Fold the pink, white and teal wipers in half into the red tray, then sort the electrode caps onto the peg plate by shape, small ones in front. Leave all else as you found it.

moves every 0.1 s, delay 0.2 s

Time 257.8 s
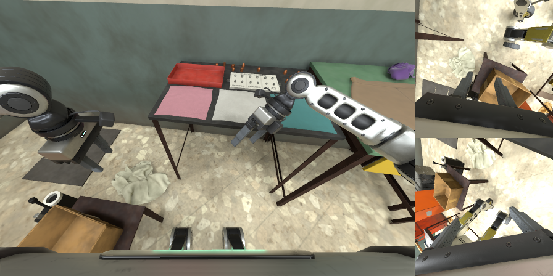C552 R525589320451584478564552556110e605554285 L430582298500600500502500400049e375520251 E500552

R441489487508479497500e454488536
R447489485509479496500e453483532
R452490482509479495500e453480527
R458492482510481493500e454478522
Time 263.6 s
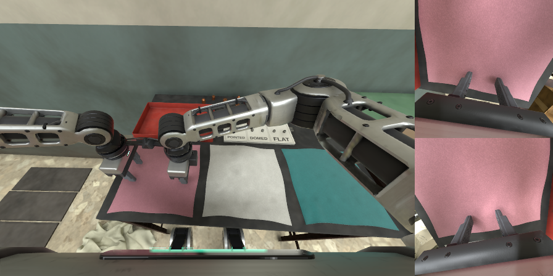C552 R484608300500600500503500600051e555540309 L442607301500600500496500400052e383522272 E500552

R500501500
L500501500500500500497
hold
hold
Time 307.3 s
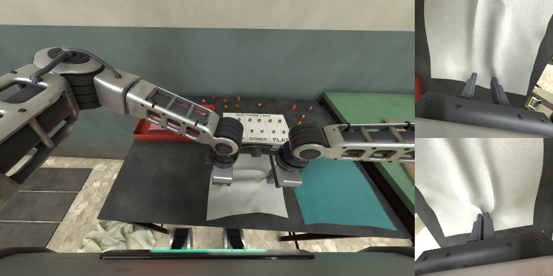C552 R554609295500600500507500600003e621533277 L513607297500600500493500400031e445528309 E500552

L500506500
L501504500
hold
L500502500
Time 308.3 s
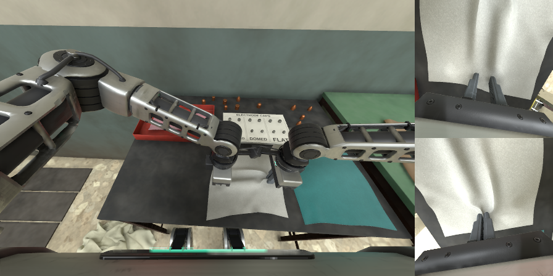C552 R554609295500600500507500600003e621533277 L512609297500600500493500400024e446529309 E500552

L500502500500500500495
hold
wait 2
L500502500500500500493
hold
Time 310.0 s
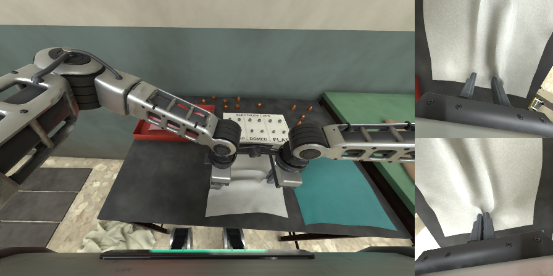C552 R554609295500600500507500600003e621533277 L511607297500600500493500400034e444528309 E500552

L499500500
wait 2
L500498500
L499496499500500500503
L499493498
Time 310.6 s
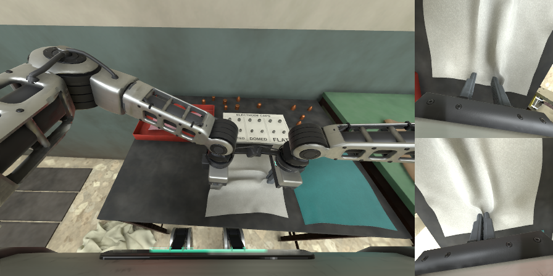C552 R554609295500600500507500600003e621533277 L510607297500600500493500400034e443528309 E500552

L498491494500500500520
L498493487
L498497479500500500520
L499499475
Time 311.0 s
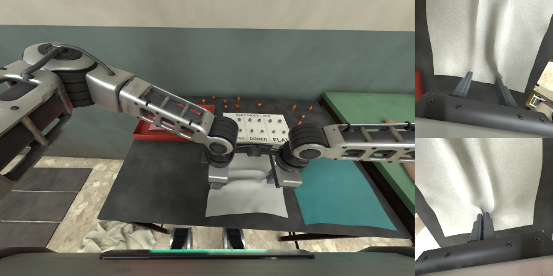C552 R554609295500600500507500600003e621533277 L509604295500600501493501400056e442526309 E500552

L498501475500500500508
L499504480
L499507487
L500510493
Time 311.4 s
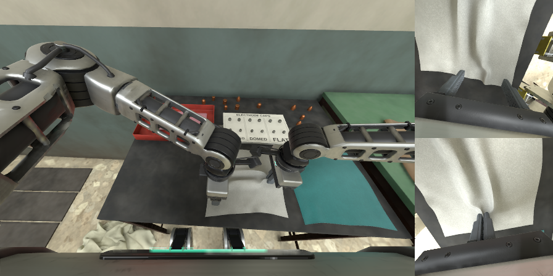C552 R554609295500600500507500600003e621533277 L509604284500600501493501400084e445527309 E500552

L500511498
L500509500
L500506500
hold
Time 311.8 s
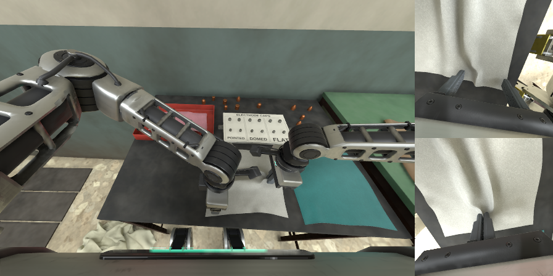C552 R554609295500600500507500600003e621533277 L509608282500600501493501400084e446530309 E500552

L500502500500500500506
hold
L500502497499500500506e503498500
L500502496
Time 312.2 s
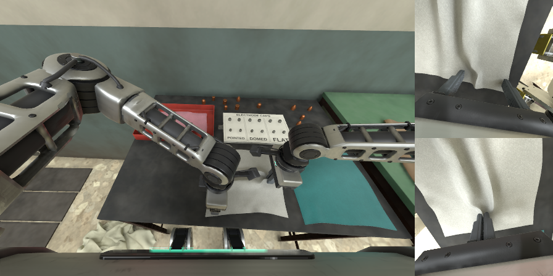C552 R554609295500600500507500600003e621533277 L509609282500600501493501400089e446530309 E500552

L500502495500500500506
L500502495
L500502495
hold
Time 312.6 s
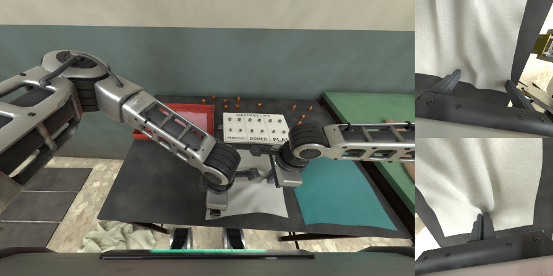C552 R554609295500600500507500600003e621533277 L509609281500600500493500400099e447529309 E500552

L499502497
hold
hold
L499500499
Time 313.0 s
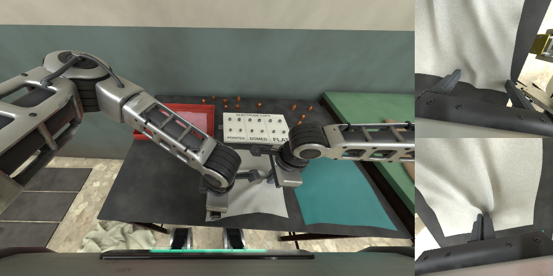C552 R554609295500600500507500600003e621533277 L509609281500600500493500400099e447529309 E500552

L499497499
L500493501
L500490504500500500484
L500492512
L501496520500500500482
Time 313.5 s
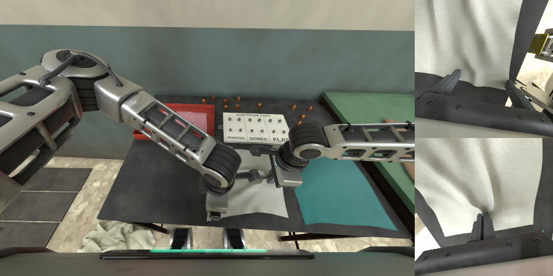C552 R554609295500600500507500600003e621533277 L509607281500600500493500400098e446528309 E500552

L501498525
L501500526500500500487
L501501523
L501503519
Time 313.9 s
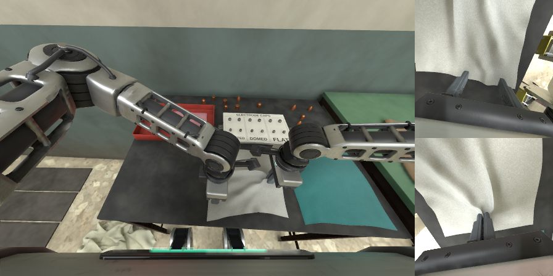C552 R554609295500600500507500600003e621533277 L509605291500600500493500400054e443526309 E500552

L500506511
L500509504
L500508501
L500506500
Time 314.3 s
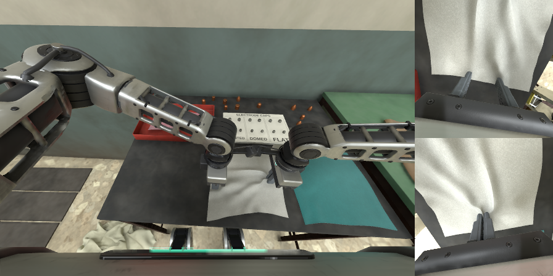C552 R554609295500600500507500600003e621533277 L509607296500600500493500400054e442528309 E500552

hold
L500502500
hold
hold
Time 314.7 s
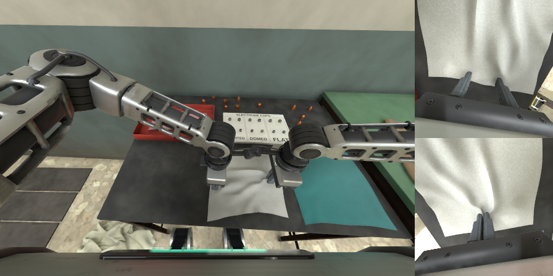C552 R554609295500600500507500600003e621533277 L509609296500600500493500400054e442529309 E500552

L500502500500500500493
hold
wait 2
L500502500500500500495
hold
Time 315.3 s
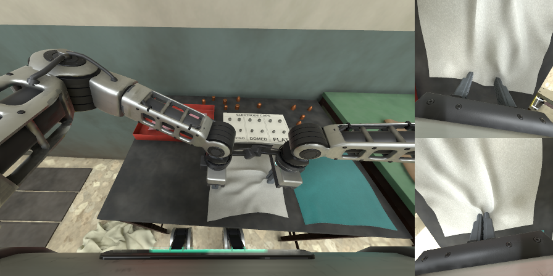C552 R554609295500600500507500600003e621533277 L509609296500600500493500400048e442529309 E500552

L500502500500500500493
hold
L500502500500500500495
hold
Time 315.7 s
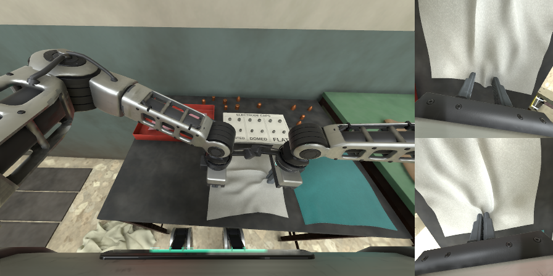C552 R554609295500600500507500600003e621533277 L509609296500600500493500400037e442529309 E500552

hold
hold
L500502499500500500492
L500502499500500500490
L500502499500500500494
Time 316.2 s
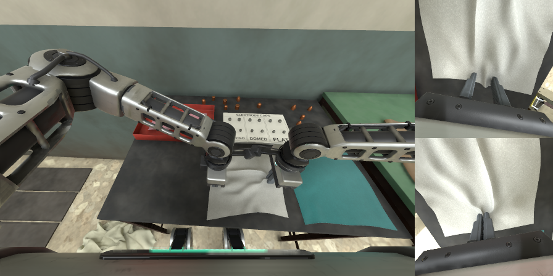C552 R554609295500600500507500600003e621533277 L509609296500600500493500400026e442529309 E500552

L500502499500500500490
hold
L500502498
L500502498500500500493
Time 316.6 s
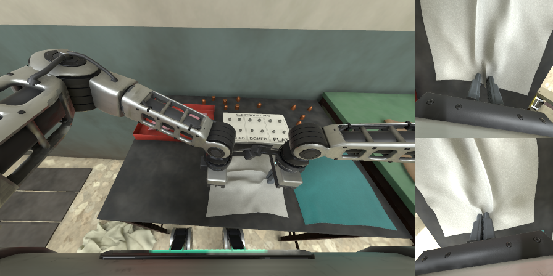C552 R554609295500600500507500600003e621533277 L509609296500600500493500400015e442529309 E500552

hold
hold
L499502500500500500495
hold
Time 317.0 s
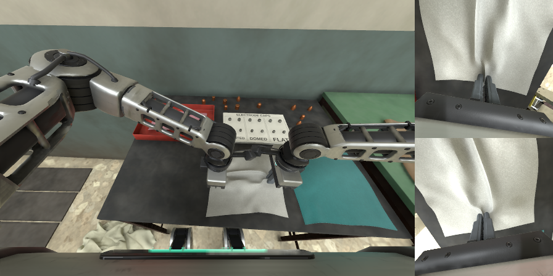C552 R554609295500600500507500600003e621533277 L509609295500600500493500400006e443529309 E500552

hold
hold
R501499500 L500499500
R501495500 L500495500
R500488501 L500489500
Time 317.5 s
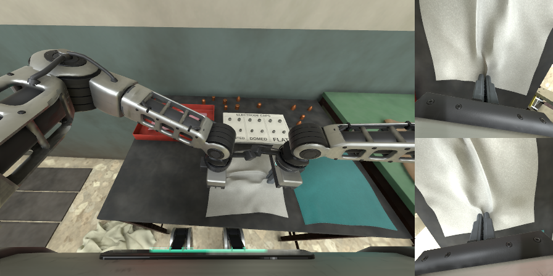C552 R554609295500600500507500600003e621532276 L509608295500600500493500400003e442529309 E500552

R500482501 L499482500
R500475500501500500500 L499474501501500500500e497481501
R500469500503499500500 L499469502502499500500
R500466501503499500500 L499466503503498500500
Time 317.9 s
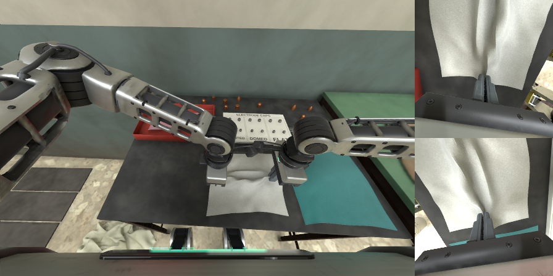C552 R555600295500600501507499600003e622530275 L509600295501600501493501400003e441525309 E500552

R500466500503498499500 L498466503503498500500
R499466501503498499500 L497466504503499500500
R498468502503499500500 L496468505503499500500
R495471505503499500500 L493471507503499500500
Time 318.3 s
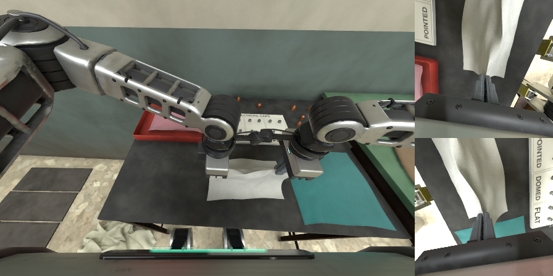C552 R554587296500600506505494600003e623525273 L508587296501600505495505400003e439516308 E500552

R491474509503499500500 L490474510504499500500
R484477515505499499500 L484477516505499500500
R478480521506500499500 L478480522506499500500e475484491
R473483526507500500500e475486530 L473483527507500500500
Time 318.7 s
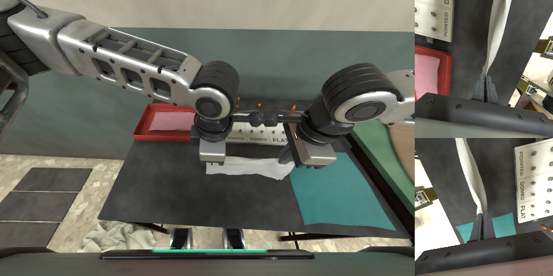C552 R549575301501599513503487599003e621520278 L502575302501599512497512401003e433509306 E500552

R470486529507500500500 L470486530507500500500
R469488531507500500500 L469488531507500500500
R469490531507500500500 L469489531507500500500
R470491532507500500500 L470491531507500500500
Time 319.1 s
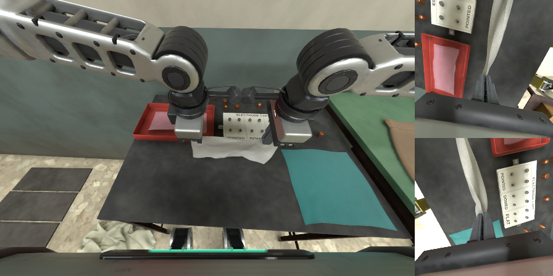C552 R536568313501598522504478598003e609515290 L490568314501598522497522403003e419504301 E500552

R471493533507500500500 L470494532507500500500
R472496534507500500500 L471497534507500500500
R472499535506500500500 L472498535506500500500
R473500535506500500500 L473500536505500500500e483503489
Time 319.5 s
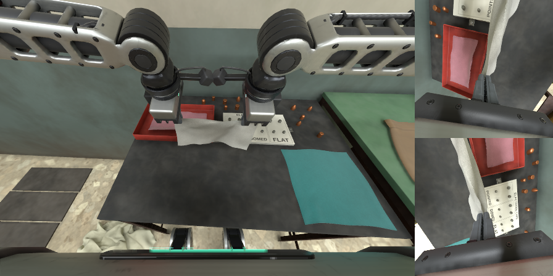C552 R525566325501595530504470595003e596513300 L478566326501595530496530405003e407506295 E500552

R473501535506499500500 L473501536505500500500
R473501536506499500500e471499512 L473500536506500500500
R473501536506500500500e470499511 L473501535506499500500
R473501536506500500500e469501510 L473501536506500500500
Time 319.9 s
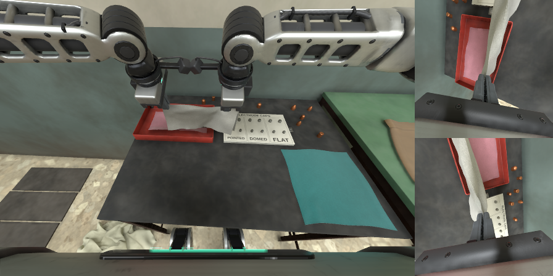C552 R512566342501592538503462592003e584513306 L465566343501592538496538408003e401508290 E500552

R474502536506500500500e470502508 L473501536506500500500
R474501536506500500500 L473501536506500500500
R474500536506500500500 L473500535506500500500
R474501535505500500500 L474500534505500499500
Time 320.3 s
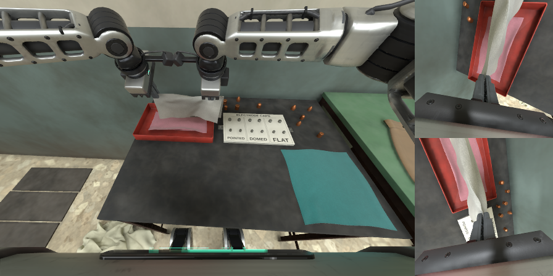C552 R502566355502589545503455589003e570513309 L455566357501589545497545411003e397511288 E500552

R476501532505499500500 L476500532505500499500
R482501524504499500500 L482500524504500500500
R489500516503500500500 L489500515503500500500
R496500508502500500500 L495499507
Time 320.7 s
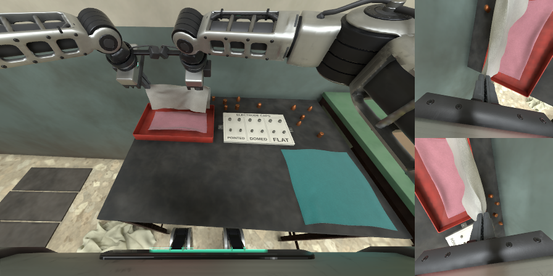C552 R492567367502587550503450587003e557516310 L445567369502586550497550414003e396513287 E500552

hold
hold
hold
hold
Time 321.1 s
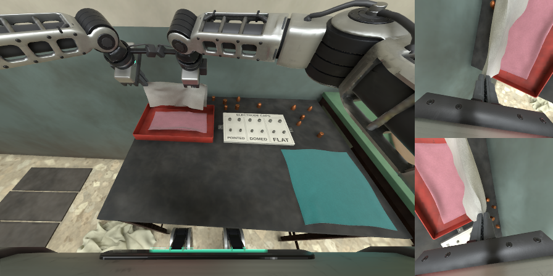C552 R490567370502586552503448586003e555516310 L443566371502586551497552414003e396514288 E500552

hold
hold
hold
hold
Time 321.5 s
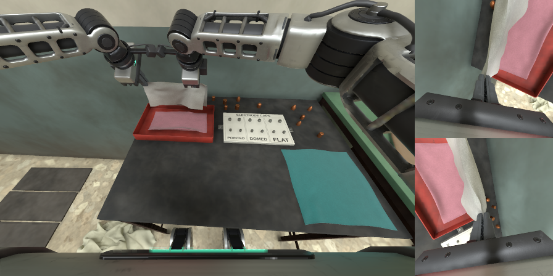C552 R490567370502586551503449586003e555516310 L443566371502586551497551414003e396514288 E500552

hold
hold
hold
hold
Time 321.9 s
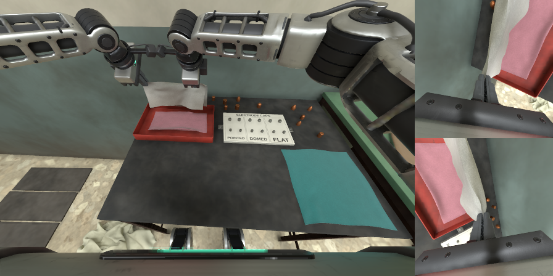C552 R491567370502586551503449586003e555516310 L443566371502586551497551414003e396514288 E500552

hold
hold
hold
hold
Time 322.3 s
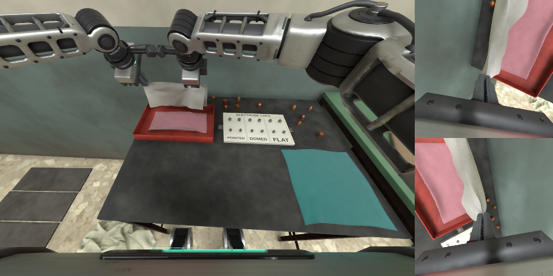C552 R491567370502586551503449586003e555516310 L443566371502586551497551414003e396514288 E500552

hold
R500502503 L500502503
R500505506501500500500 L501505506501500500500
R501510511502500500500 L501510511502500500500
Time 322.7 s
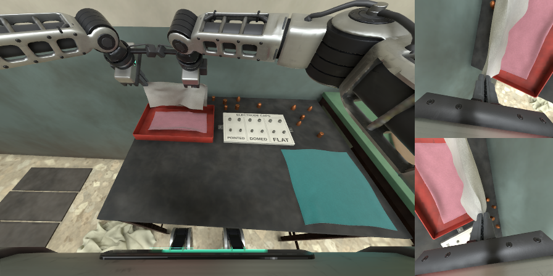C552 R491567370502586551503448586003e555516310 L443567372502586551497551414003e396514288 E500552

R502513516502500500500 L500513516e508502507
R502515518502500500500 L501515518502500500500
R502516516502500500500 L501515516503500500500
R501515510 L500516510
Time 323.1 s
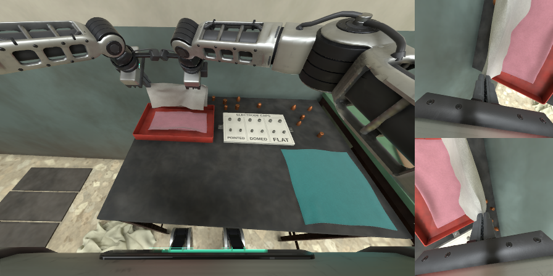C552 R491572376502585553503447584003e552520310 L444572378502585553497553415003e400515291 E500552

R501514504 L499515504
R501515499 L500514499
R500514495e500503501 L500514495
R500513491 L499513491499500500500
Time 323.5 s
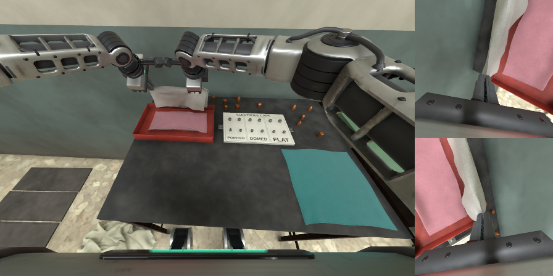C552 R491578378502584554503446584003e551524310 L444578380502584555497555416003e401518292 E500552

R500512488499500500500 L499513488
R500513486 L499512486499500500500
R499512486499500500500 L499512486499499500500
R499512486499500500500 L499512486
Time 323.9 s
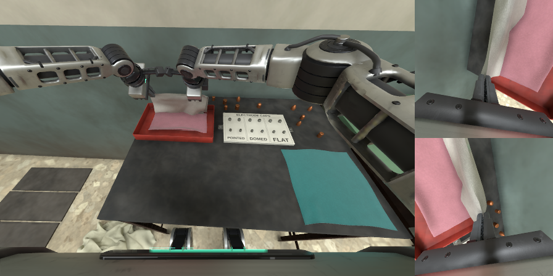C552 R491584374501584554503446584003e553525310 L444584375502584554497554416003e399521291 E500552

R500512486 L499512485499500500500
R500512485499501500500 L499512485
R499512485498500500500 L499512486498500500500
R499512486 L499512486
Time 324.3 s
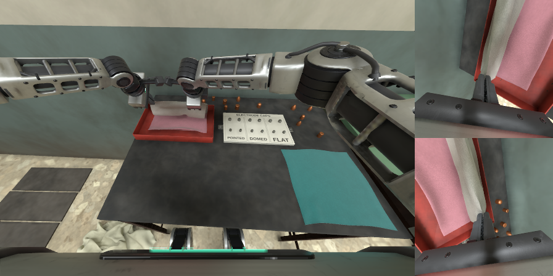C552 R491590367502585552503448585003e555527311 L443589368502585553497553415003e396522288 E500552

R500512486 L500512486
R500512486 L499512486
R499512486 L499511486
R499512486499501500500 L499511485499500500500
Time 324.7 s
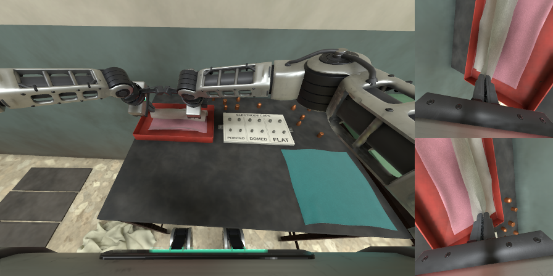C552 R491595361501586552503448586003e556530310 L443595362502586552497552414003e394524286 E500552

R500511486e500502500 L499512485
R500511485499500500500 L499512486
R499511485 L500512486
R499511486 L499511486e498502497
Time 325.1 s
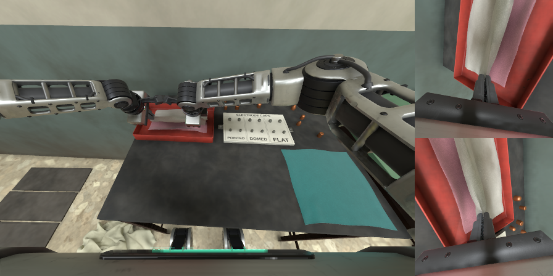C552 R491599355501586551503449586003e557531310 L443599357502586551497551414003e392526284 E500552

R499511488 L499510487499500501500
R499508491 L500507491
R500505494 L500506494
R500502497
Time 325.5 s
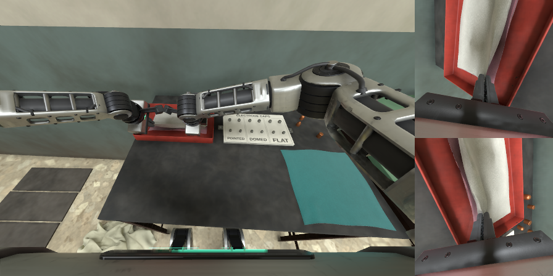C552 R490604350501586551503449586003e557534310 L443604352501587550497550414003e391528282 E500552

hold
hold
hold
R500501496 L499501497501500500500
R500501494501500500518 L499501494502500499517
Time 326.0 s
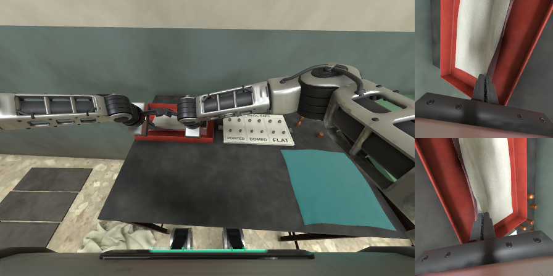C552 R490604350501586550503450586003e557534310 L443604351501587550497550413003e390528282 E500552

R500501495 L500501494
hold
hold
hold
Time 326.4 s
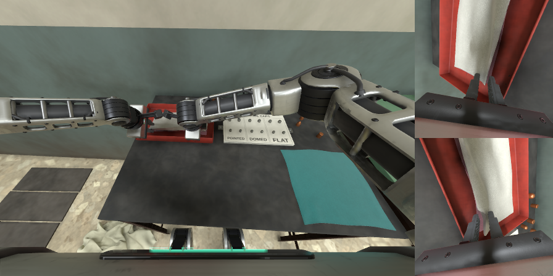C552 R490605348501586551503449586021e557534310 L443605349502586552497552414020e389529280 E500552

R500498499 L500498499
R500495497 L500496498499500500500
R500491495498500500500 L499492495498500501500
R499488493497500500500 L499488493497500501500
R501486492496500500500 L500486491497500500500
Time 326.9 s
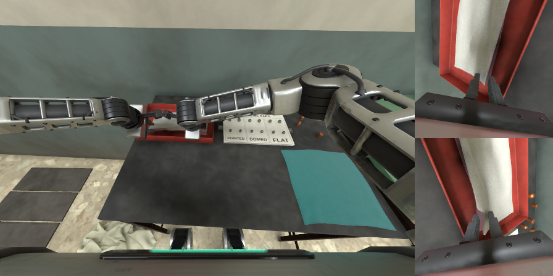C552 R490603347501586550503450586021e558533310 L443603348502586550497550414020e389528280 E500552

R503484490496500500511 L502484490496500500512
R509480486493500500500 L507479486492500500500
R514476482489500500511 L511474483489500501509
R517473482488500501500 L513474482488500501500
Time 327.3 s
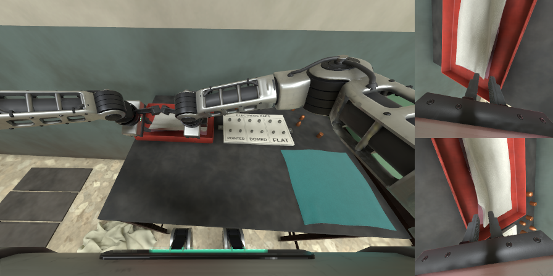C552 R491597343501589546503454589032e561530310 L443597344502589546497546411032e388524279 E500552

R516476483489500501503 L512477483489500501504
R512482487492500500500 L509483487492500500500
R507489491494500500500 L506489492495500500500e502491502
R503495496e503495500 L502495496497500500500
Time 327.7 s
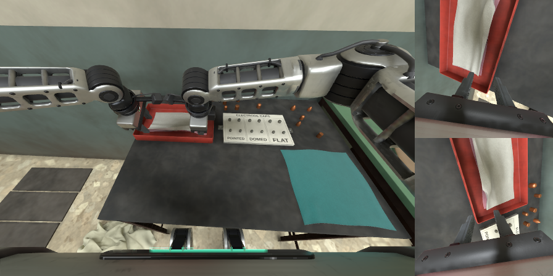C552 R498587336500595531503469595044e569525310 L448587337501595531497531405045e389519281 E500552

L501498499
L500500500
hold
hold
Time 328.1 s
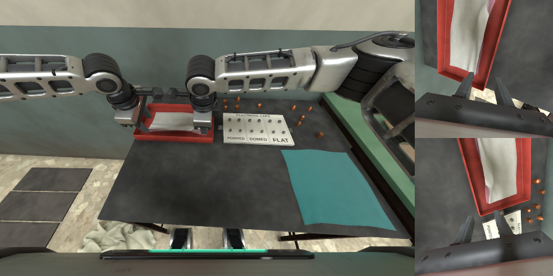C552 R499585334501596528503472596044e570523310 L449584336501596528497528404045e390517281 E500552

hold
B500500496
B500500484
B500500468
R501500500 L502500500 B500500452
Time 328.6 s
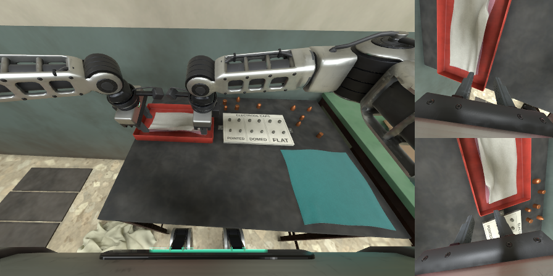C552 R499585334501596528503472596044e571523309 L449585336501596528497528404045e391517282 E500552

R502500500 B500500440
L501500501 B500500433
B500500431
L500500500500501500500 B500500434
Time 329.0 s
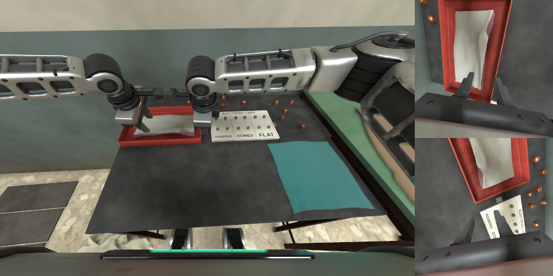C552 R500585334501596528503472596044e570523310 L450585336501596528497528404045e390517282 E500552

B500500441
B500500454
B500500469
R499500500 L499500500 B500500486
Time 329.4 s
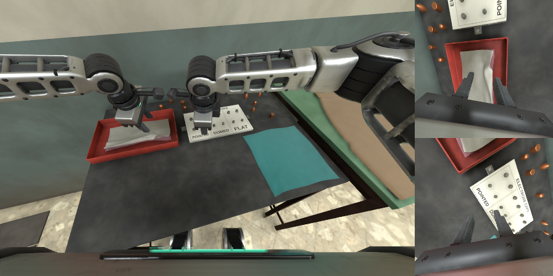C552 R500585334500596528503472596044e570523310 L450585336501596527496527404045e390517282 E500552

R498500500 L498500499500499500500
hold
hold
hold
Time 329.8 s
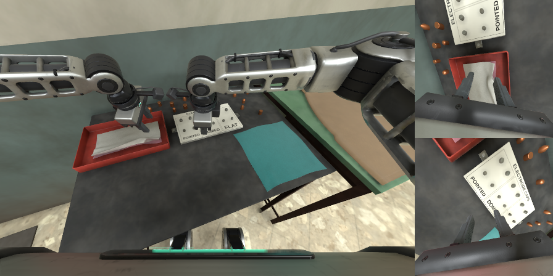C552 R499585334501596528503472596044e570523310 L449585336501596527497527404045e390517281 E500552

R507501500499499500500 L507501499499499500500
R515502501499498500500 L515502497499498500500
R528503502498497500500 L528503495498497500500
R538504502497495499503 L538503493497495500503
